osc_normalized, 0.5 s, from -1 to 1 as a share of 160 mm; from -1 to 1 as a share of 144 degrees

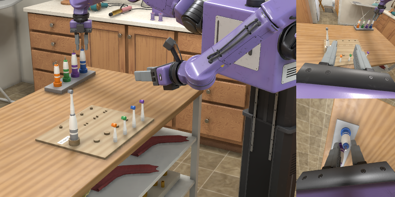R 227 -831 142, 0 0 -100, -80 59 0, 28. L 480 -38 282, 15 -96 -25, -99 -15 -1, 42. Base. Camera 1300 1019 742, -57 -73 -37, -79 62 0

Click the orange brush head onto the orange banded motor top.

[0.120, 0.285, 0.106, 0.000, -0.001, 0.035, 0.31, 0.000, 0.000, 0.000, 0.000, 0.000, 0.000, 0.10, 0.000, 0.000, 0.000]
